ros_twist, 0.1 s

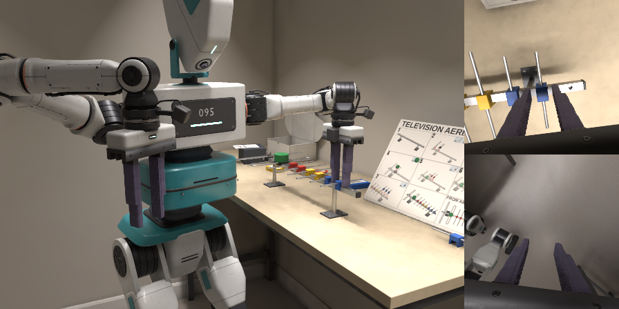R 400 -300 180, 0 0 -100, 35 -94 0, 46. L 324 352 114, 1 -1 -100, 98 -21 1, 38. Base. Camera 1090 -610 452, -79 58 -21, 60 80 -1

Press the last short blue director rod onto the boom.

right_twist: {linear: {x: 0.000, y: 0.000, z: 0.000}, angular: {x: 0.00, y: 0.00, z: 0.00}}
right_gripper: {position: 0.046}
left_twist: {linear: {x: 0.000, y: 0.000, z: 0.000}, angular: {x: 0.00, y: 0.00, z: 0.00}}
left_gripper: {position: 0.038}
cmd_vel: {linear: {x: 0.000, y: 0.000}, angular: {z: 0.00}}
